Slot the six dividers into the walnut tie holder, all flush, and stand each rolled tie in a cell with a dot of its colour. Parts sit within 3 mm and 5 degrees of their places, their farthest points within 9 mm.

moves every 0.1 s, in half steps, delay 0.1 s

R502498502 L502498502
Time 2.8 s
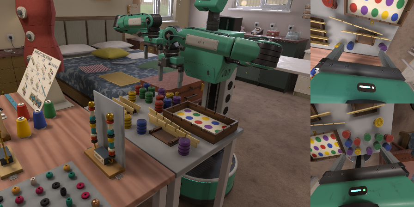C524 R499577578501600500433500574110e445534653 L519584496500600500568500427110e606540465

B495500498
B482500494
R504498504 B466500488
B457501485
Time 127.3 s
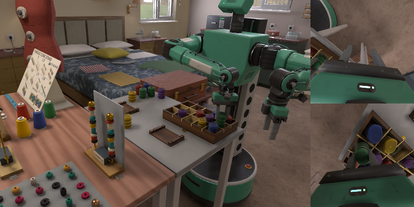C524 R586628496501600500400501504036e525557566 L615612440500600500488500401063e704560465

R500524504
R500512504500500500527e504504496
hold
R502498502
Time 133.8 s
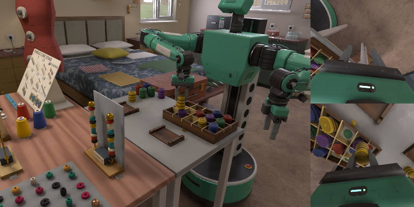C524 R541615522500600500400500504035e492548602 L615612440500600500488500401063e704560465

R613500527e526494459
R609502527
R603502528
R585504522
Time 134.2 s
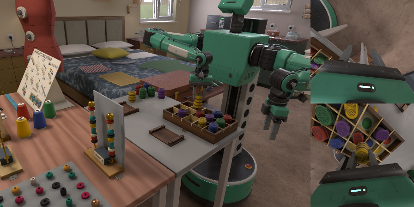C524 R561615527501600500400501504035e497547594 L615612440500600500488500401063e704560465

R565506517
R534504511
hold
hold
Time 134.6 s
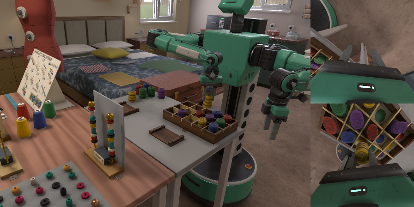C524 R575616531501600500400501504035e502547587 L615612440500600500488500401063e704560465

R500498502
hold
R502504502
R502520502
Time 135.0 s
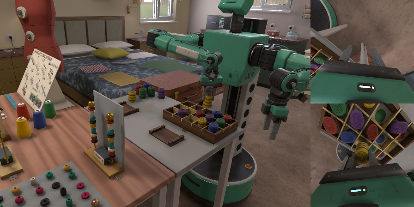C524 R575616531501600500400501504035e502547587 L615612440500600500488500401063e704560465

R502540502
R500554502
R500558502e506530490
R500552502e502524494
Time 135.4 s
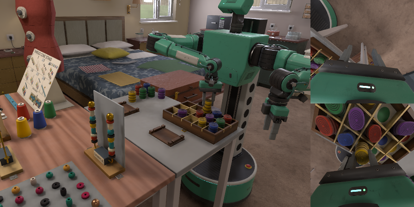C524 R576626530501600500400501504035e503552586 L615612440500600500488500401063e704560465

R500538502
R500524504
R500510504500500500528
R500502502
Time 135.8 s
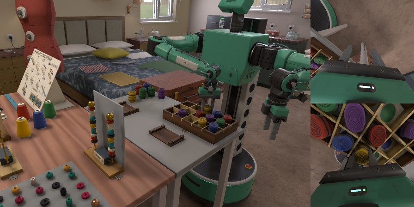C524 R576633530501600500400501504035e503556585 L615612440500600500488500401063e704559465

hold
hold
R500498504
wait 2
R500470504
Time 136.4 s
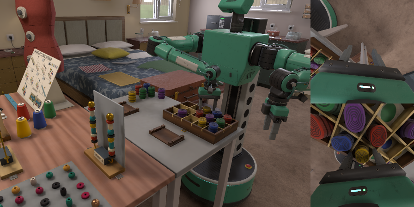C524 R576634531501600501400501504063e503557585 L615612440500600500488500401063e704559465

R494446508500500500510
R475444533498496500500
R455462562500492500500
R439480581500490500500e445484582
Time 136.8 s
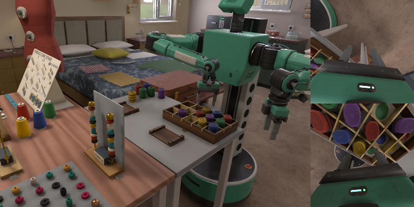C524 R572625535501600500400501502073e500552588 L615612440500600500488500401063e704559465

R436494589500488500500e446490592
R436502591500488500500e450494598
R436502589502490500500
R434502589502490500500
